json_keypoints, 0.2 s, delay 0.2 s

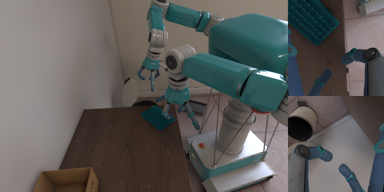R 505 -131 815, 26 -11 -96, 96 0 27, 20, tips 0 -17 111, 93 0 111, 0 17 111, -93 0 111. L 485 171 839, 5 1 -100, -92 -40 -5, 26, tips 0 19 111, 94 0 110, 0 -20 111, -96 0 109. Camera 674 587 1278, -16 -78 -61, -96 26 -8
{"right": {"points": [473.2, -117.7, 929.8, 485.7, -131.1, 809.5, 524.3, -130.9, 820.1], "thumb": [0.0, -16.7, 111.5], "index": [93.3, 0.0, 111.2], "middle": [0.0, 16.7, 111.3], "ring": [-93.3, 0.0, 111.2]}, "left": {"points": [478.9, 169.9, 959.1, 463.9, 162.0, 838.1, 505.8, 180.2, 840.4], "thumb": [0.0, 19.5, 111.5], "index": [94.2, 0.0, 110.4], "middle": [0.0, -19.7, 110.8], "ring": [-95.5, 0.0, 109.0]}}

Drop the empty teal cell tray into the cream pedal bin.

{"right": {"points": [479.9, -37.3, 935.5, 477.7, -43.5, 814.1, 515.8, -33.8, 819.3], "thumb": [0.0, -17.2, 111.5], "index": [96.2, 0.0, 108.4], "middle": [0.0, 16.3, 111.6], "ring": [-96.2, 0.0, 108.4]}, "left": {"points": [473.6, 263.6, 979.7, 458.2, 255.9, 858.8, 500.3, 274.3, 861.0], "thumb": [0.0, 19.4, 111.5], "index": [96.9, 0.0, 107.7], "middle": [0.0, -19.8, 110.7], "ring": [-95.9, 0.0, 108.7]}}
